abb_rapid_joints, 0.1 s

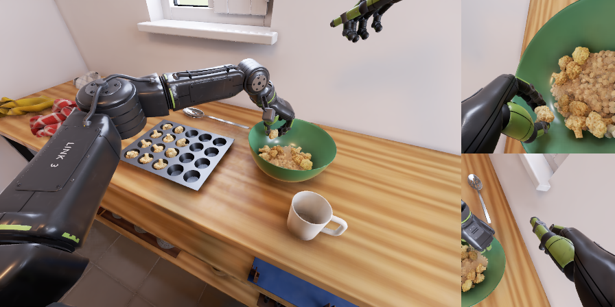R joints 121 18 -88 40 103 -83 -3, 622 -138 334, 0 -1 -100, 87 49 -1, 0, tips 64 96 80, 23 81 105, 5 84 111, -13 78 105, -32 69 91. L joints 100 19 -96 70 96 -52 -18, 622 13 80, 22 13 -97, -43 90 2, 20, tips 15 -28 124, 23 -62 125, 7 -63 125, -10 -42 56, -22 -42 51. Torso joints 282. Base. Head 15 42. Camera 104 21 437, 72 19 -67, 26 -97 0
T_ROB_R: MoveAbsJ [121.5,17.5,-87.8,40.4,103.4,-83.5,-2.6], vmax, fine, tool0;
T_ROB_R: g_MoveTo 0.0;
T_ROB_R: Set_thumb [64.3,96.0,79.9];
T_ROB_R: Set_index [22.9,80.7,105.2];
T_ROB_R: Set_middle [5.1,84.2,110.7];
T_ROB_R: Set_ring [-13.0,78.4,105.3];
T_ROB_R: Set_little [-31.9,68.9,90.8];
T_ROB_L: MoveAbsJ [99.7,18.8,-95.8,69.7,95.7,-52.4,-17.9], vmax, fine, tool0;
T_ROB_L: g_MoveTo 19.8;
T_ROB_L: Set_thumb [15.1,-27.6,124.4];
T_ROB_L: Set_index [23.4,-62.2,125.0];
T_ROB_L: Set_middle [6.8,-62.8,125.5];
T_ROB_L: Set_ring [-10.0,-42.4,56.1];
T_ROB_L: Set_little [-21.8,-41.9,50.7];
Set_torso [281.6];
Set_base [0.0,0.0,0.0];
Set_head [15.0,42.0];

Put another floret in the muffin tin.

T_ROB_R: Set_thumb [64.3,95.2,79.3];
T_ROB_R: Set_index [22.9,80.8,105.2];
T_ROB_R: Set_middle [5.1,84.4,110.8];
T_ROB_R: Set_ring [-13.0,78.6,105.3];
T_ROB_R: Set_little [-31.9,69.0,90.9];
T_ROB_L: MoveAbsJ [100.8,19.1,-95.5,69.8,95.7,-53.5,-16.9], vmax, fine, tool0;
T_ROB_L: g_MoveTo 5.0;
T_ROB_L: Set_thumb [16.1,-39.1,121.6];
T_ROB_L: Set_index [22.7,-57.8,123.5];
T_ROB_L: Set_middle [6.5,-56.5,123.3];
T_ROB_L: Set_ring [-10.1,-42.7,56.0];
T_ROB_L: Set_little [-21.4,-41.9,50.6];
Set_base [0.1,0.2,0.0];
Set_head [14.8,42.0];
